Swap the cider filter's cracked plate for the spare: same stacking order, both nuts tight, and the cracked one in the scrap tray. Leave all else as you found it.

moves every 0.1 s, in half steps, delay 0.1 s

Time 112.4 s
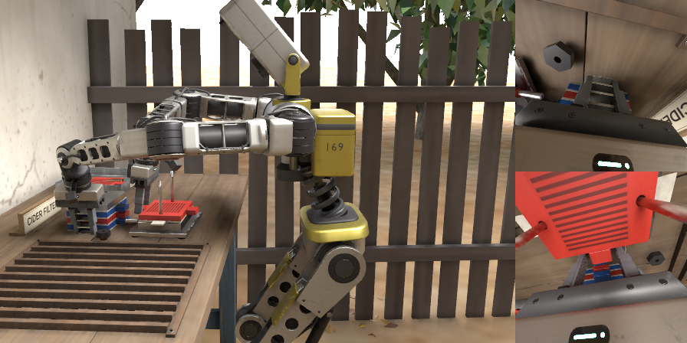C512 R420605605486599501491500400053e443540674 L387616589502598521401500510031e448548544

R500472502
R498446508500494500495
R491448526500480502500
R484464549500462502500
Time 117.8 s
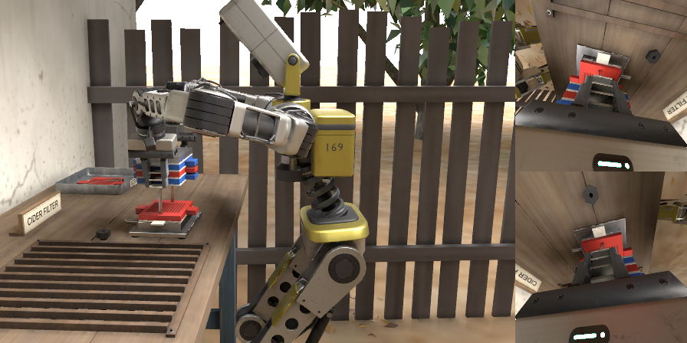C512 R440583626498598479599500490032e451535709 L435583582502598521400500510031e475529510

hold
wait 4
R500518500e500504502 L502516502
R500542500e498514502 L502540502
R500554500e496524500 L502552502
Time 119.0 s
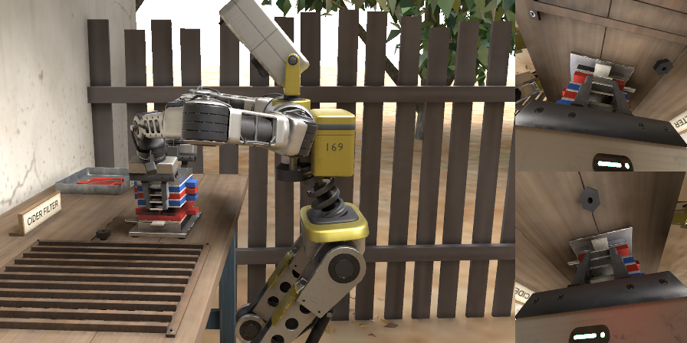C512 R440598626498598479599500490032e450541710 L435598582502598520400500510031e473534510

R500518500 L502516502
R500506500 L502504500
R500504500500500500517 L502502502502500500517
hold
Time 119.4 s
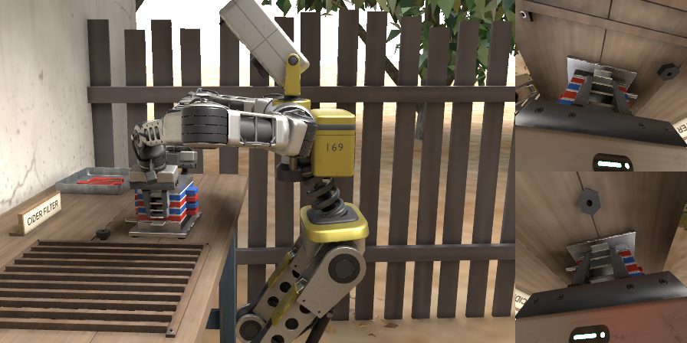C512 R440602626498598479599500490032e450543709 L435602582502598521400500510031e472536510

hold
L502502498
hold
hold
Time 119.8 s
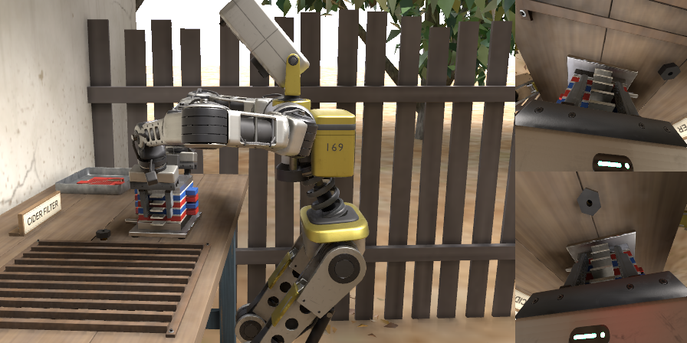C512 R440603626498598479599500490049e450544709 L436602582502598521400500510048e472536510

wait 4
L498502500
hold
L500500500
hold
R502498504 L500498494
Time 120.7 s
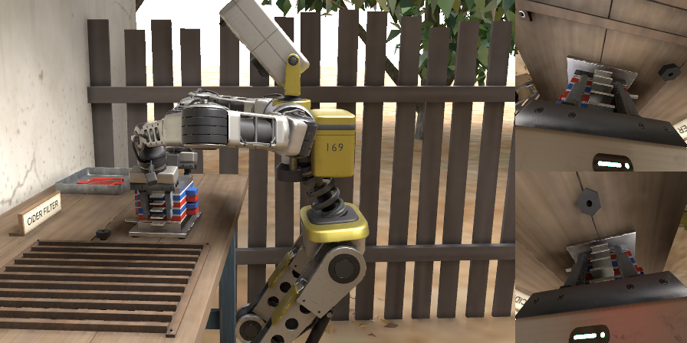C512 R440603626498598479599500490049e450544709 L435603582502598521400500510048e472536510

R503496522 L497496472
R504494544504500500496 L492494452498502500500
R507500560514500499500 L476496455494502500500
R507510566524500497500 L454500470492500500500
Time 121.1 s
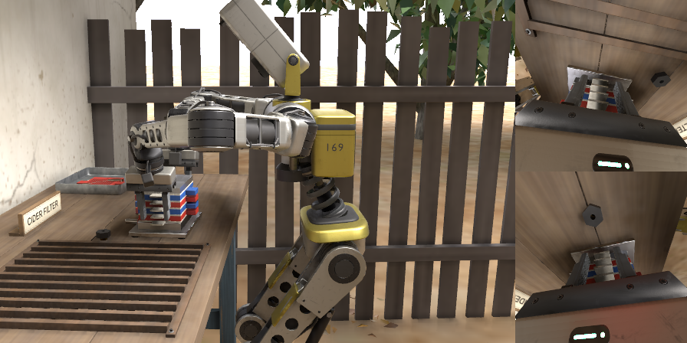C512 R441602633498598481599500490045e452543714 L434602575502598520401500511048e476537507

R505514560528500497500 L427506484488500501500e460490534
R504512546524500497500 L408510493482500501496e441486555
R501508524514500499500 L400510507480500503500
R500502508506500500500 L403510519482500503500
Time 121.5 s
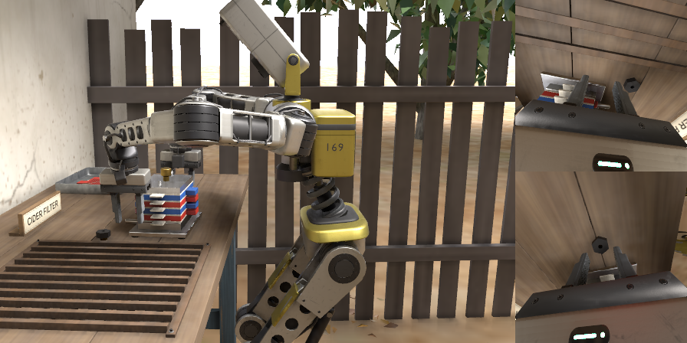C512 R442605645500600499599500490045e453542716 L417603572502600510401501511044e468535514

L421508528486500503500
L445506531488500503500
L471504519
L490502506
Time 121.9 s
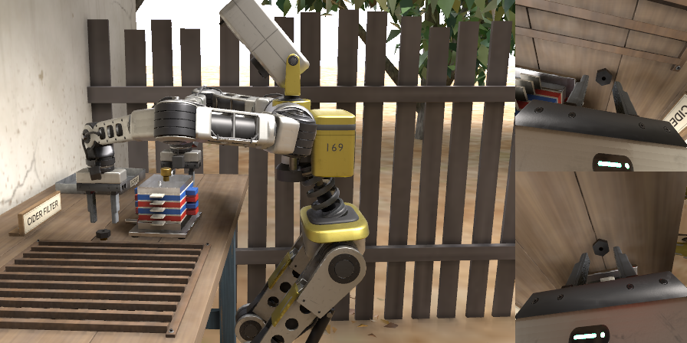C512 R442605645500600500599500490045e453541715 L402605578501600500401501511044e456536530

R500500498
hold
hold
hold
R500524502 L500520500500498500500
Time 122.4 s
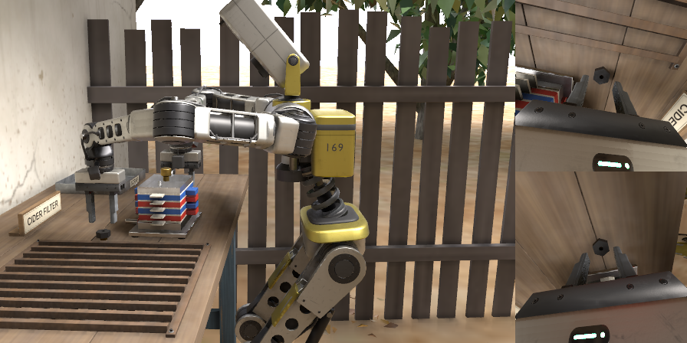C512 R442605645500600500599500490045e453541715 L402605578500600500401500511044e455537531

R498544504500498500500 L500542500500496500500e496510504
R498546504 L500546498500496500500e496516502
R500536502 L500534500e496516502
R502522500 L500520500
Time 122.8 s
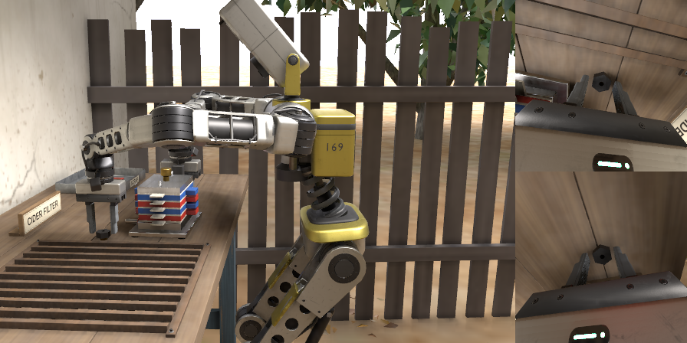C512 R442613645500600500600500491045e453545715 L402613578500600500400500508044e454539532

L500508500
hold
R500500498500500500460 L500500500500500500460
R500500500500500500460 L500498500500500500460
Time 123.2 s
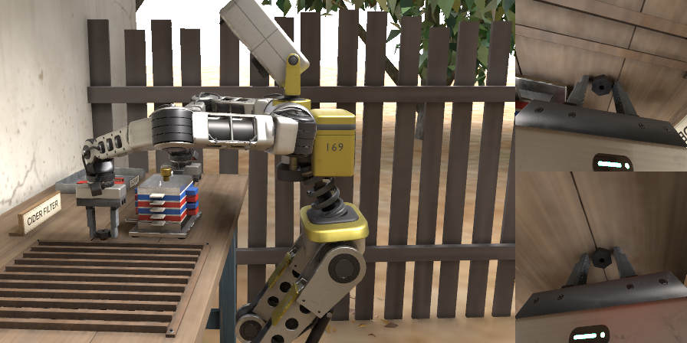C512 R442615645500600500600500491044e453546715 L402615578500600500400500508044e454540532

R500500500500500500470 L500498500500500500464
hold
L500500500
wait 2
R500472500500494500500 L500470500500496500500
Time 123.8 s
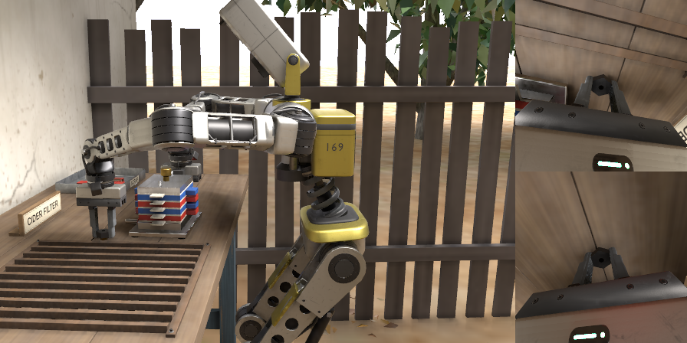C512 R442615645500600500600500491030e452547715 L402615578500600500400500508030e454540532

R500444498500484500500 L502440498500488500500
R500430496500460500500 L506418496500466500500
R500430492500434500500e502462496 L510408492500440500500e517450489
R500434490500420500500e502464494 L511404489500424500500e520444491
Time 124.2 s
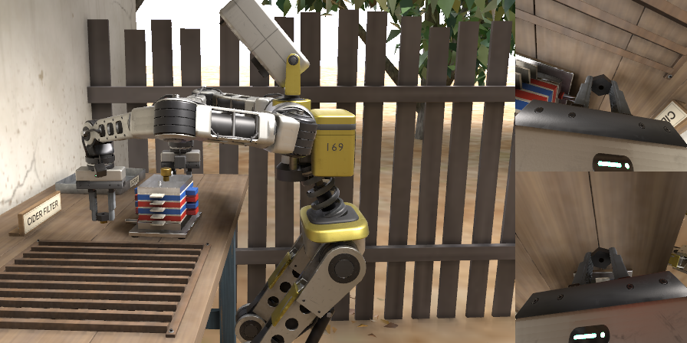C512 R442603645500600500599500513030e453542716 L402601577500600500401500489030e456535530

R500440490500414500500e500474492 L515408485500416498500e522450491
R498446490500412500500e498480490 L519420481500414498500e525458487
R497446488500412500500e497482488 L525434477500414500500e529462479
R499450486500412500500e495484486 L536452466500412500500e536470468
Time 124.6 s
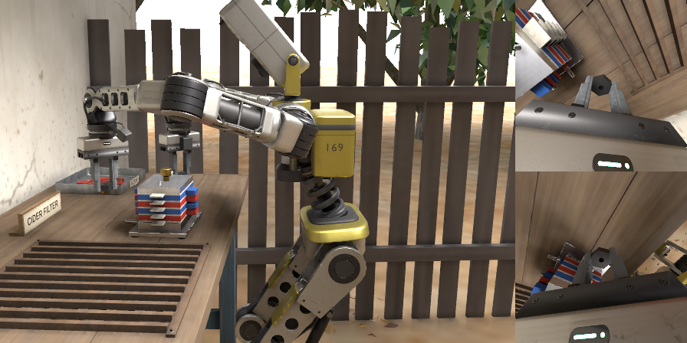C512 R441590642500600500571500571030e453536714 L406582573500600500426500432030e461524528

R499456482500412500500e493486482 L546470456500412500500e546480456
R497464478500412500500e491492476 L554488449500414500500e553490447
R497470472500412500500e489494471 L557498445500418498500e555496447
R496478466500412500500 L548502456500434498500e546502458
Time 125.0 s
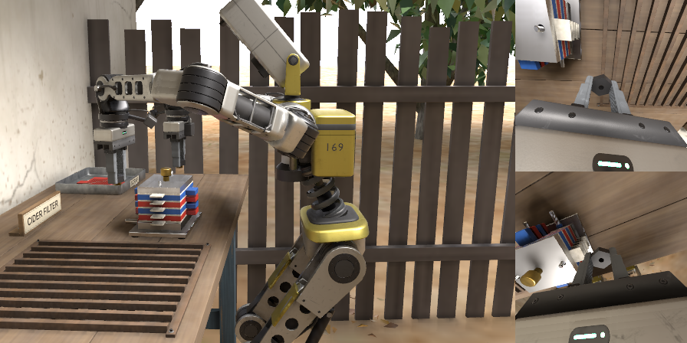C512 R441580638500600500512500599030e452533710 L417576563499600500483500401030e470519518

R496484462500412500500 L532504468500454500500e535504470
R496492458500414500500 L517502483500476500500
R496498454500414500500
R494500452500412500500
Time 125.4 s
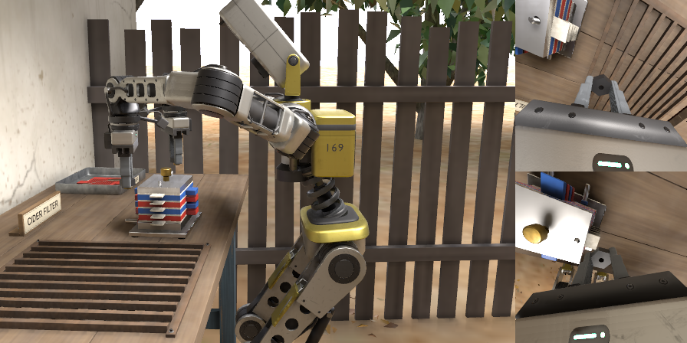C512 R440577629500600500448500585030e448533701 L423576557500600500513500401030e478520511

R494502452500414500500e488504457
R496502458498428500500
R497502470498446502500
R499502484500470500500
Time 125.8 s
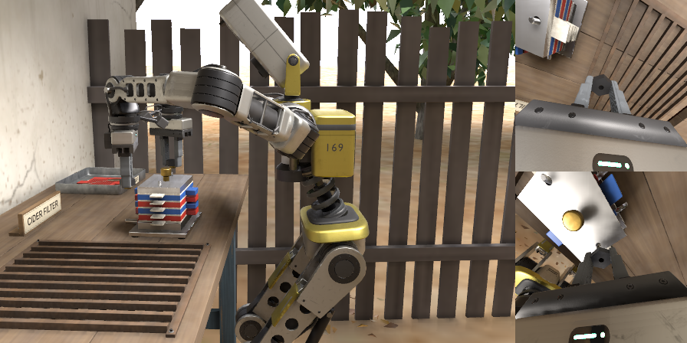C512 R439578620500600500409500542030e445534691 L423576557500600500512500401030e478520511

R500500494500490500500
hold
hold
R500502500
R498506500
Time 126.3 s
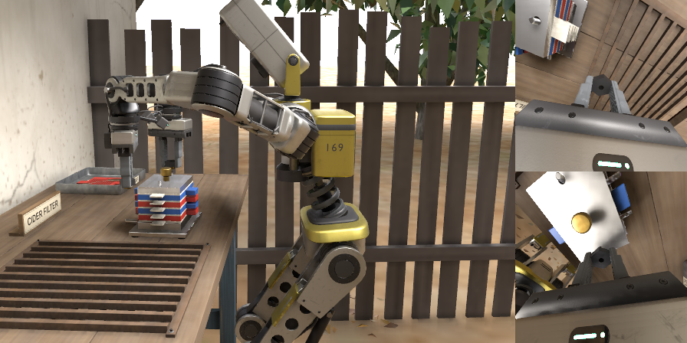C512 R439578618500600500406500534030e444535689 L423576557500600500512500401030e478520511

R498510500
R500512500
R502514500
R500514502
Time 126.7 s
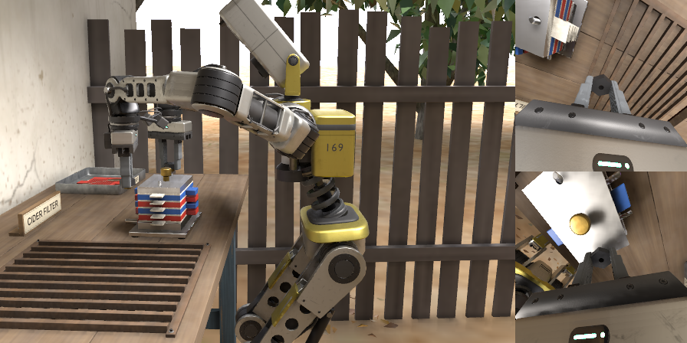C512 R439580618500600500406500534030e444536689 L423577557500600500512500401030e478520511

hold
R500502502
R500500502
hold
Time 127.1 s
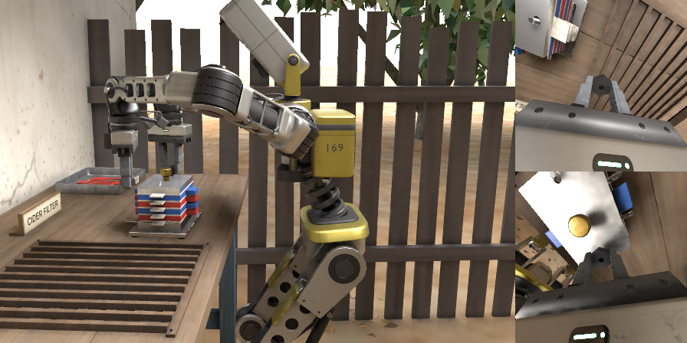C512 R439582618500600499406500534030e444537689 L423577557500600500512500401030e478520511

R500500502502508500500
R500500502502546500500
R500500502500586500500e502488502
R500502502500602500500
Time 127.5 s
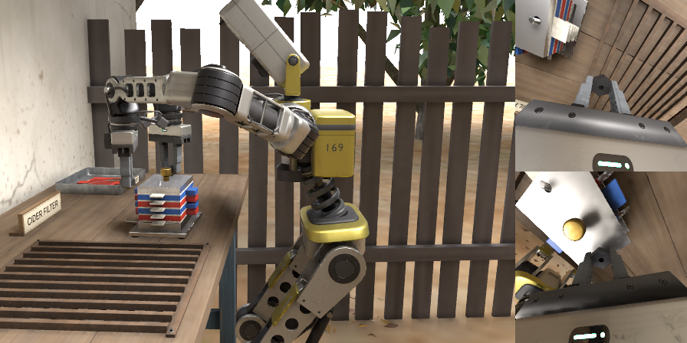C512 R439582618500600500417500555030e444537689 L423577557500600500512500401030e478520511

R500502502502606500500
R502502502500608500500e504482500
R502502500500608500500
R502502500500606500500
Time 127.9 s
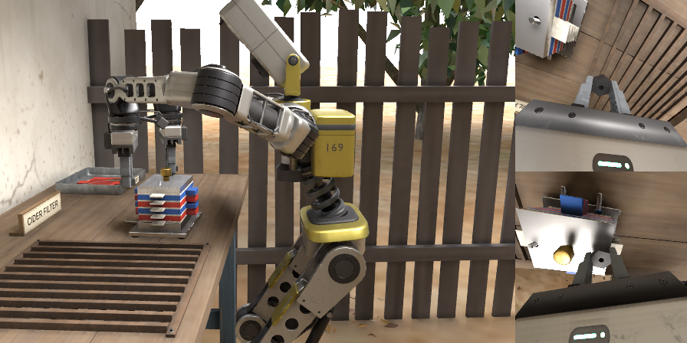C512 R438582618500600500483500599030e445534690 L423577557500600500512500401030e478520511

R502502500500606500500
R502502498500606498500e504482502 L500500500
R502502498500606500500
R502502498500606500500
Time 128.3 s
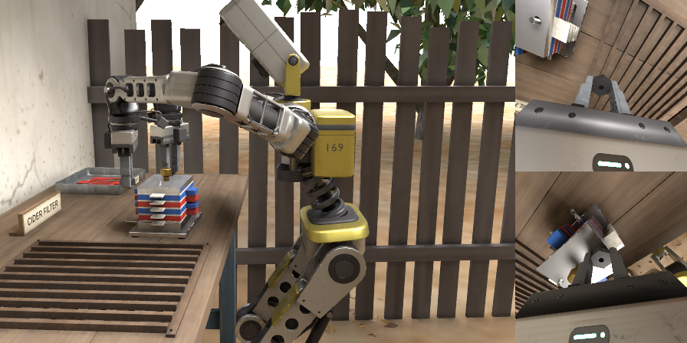C512 R439582619499600500559500581030e446531690 L423576558500600500512500401030e478520511

R502502498500608500500
R500502496498608500500e504484496
R500502496498606500500
R500502496498606500500e506480498
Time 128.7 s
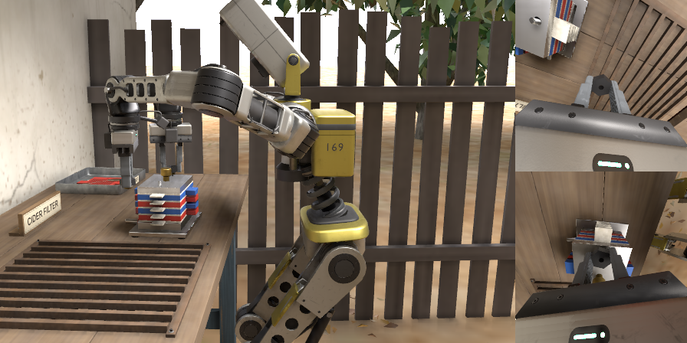C512 R439582619500600500599500512030e446527690 L423576558500600500512500401030e478520511

R500502496498606500500
R498502496498606500500
R498502496498608500500e508478496
R498502496500608500500
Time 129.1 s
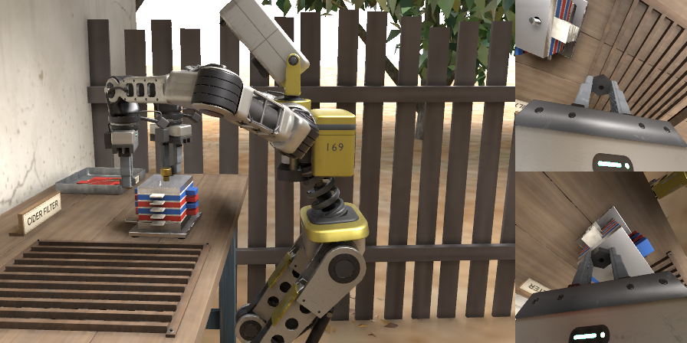C512 R439582619500600500578500437030e448523690 L423577558500600500512500401030e478520511

R496502496500606502500
R496502496498606502500e508478496
R496502498498608502500
R496502498500608502500e512474493
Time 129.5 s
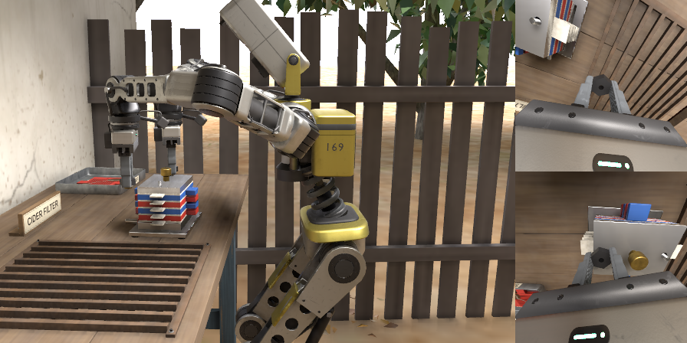C512 R439582618500600500508500400030e450518689 L423576558500600500512500401030e478520511

R496502498500606502500
R496504500500606502500
R496504500500608502500e514472491
R496504500500608502500
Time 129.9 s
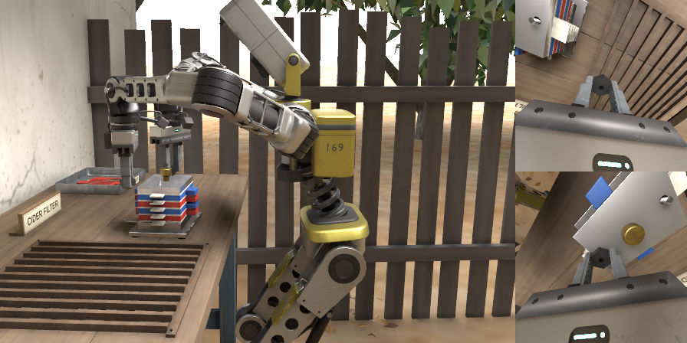C512 R439582618500600500433500426030e452514688 L423577557500600500512500401030e478520511

R496504502500600500514e515472489
R496504502500562500500
hold
R500500498500502502500
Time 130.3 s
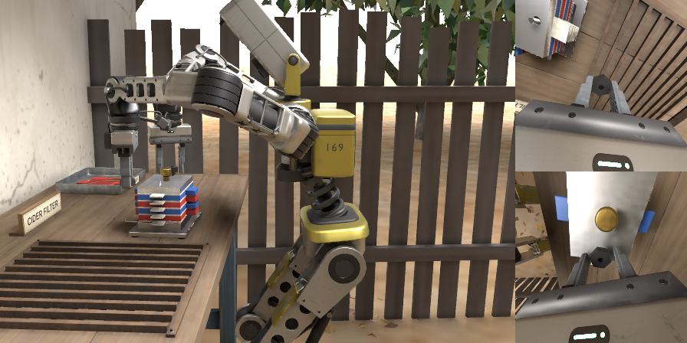C512 R439582618500600500403500475044e455508686 L423577557500600500512500401030e478520511

hold
hold
hold
R500498500500454500500
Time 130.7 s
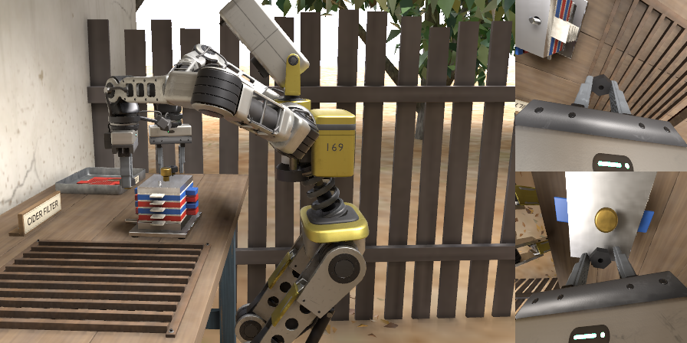C512 R439582618500600500403500475044e455508686 L423577558500600500512500401030e478520511

R500498500500410500500
R500500502500394500500e486526509
R500500502500392500500
R500500500500392500500
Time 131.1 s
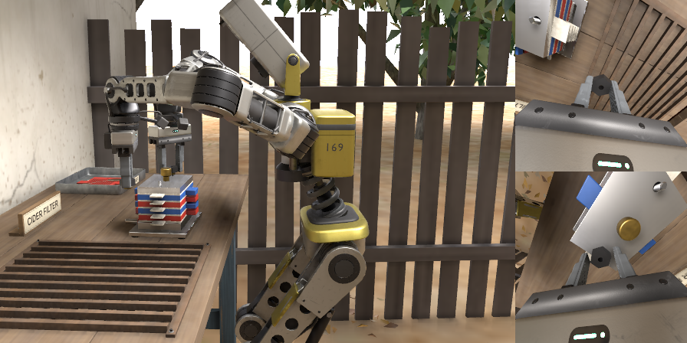C512 R439582618500600500438500422044e453512688 L423577558500600500512500401030e478520511

R500500500502394500500e488524505
R500500500502394500500
R500500498500392500500
R500500500500392500500e492520504
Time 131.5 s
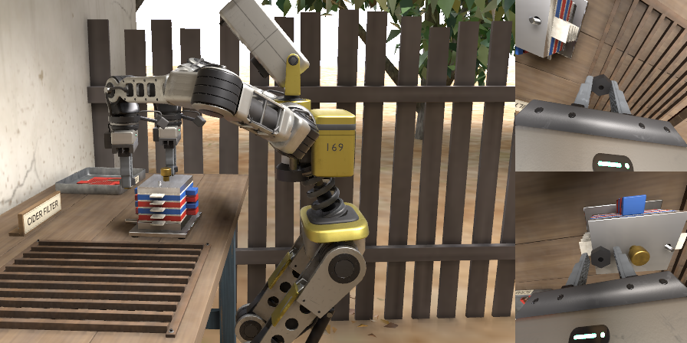C512 R439582618500600500514500401044e450518689 L423576557500600500512500401030e478520511

R500500502500392500500
R500500500500392500500
R500500500500392500500e494518500
R500500500500392500500
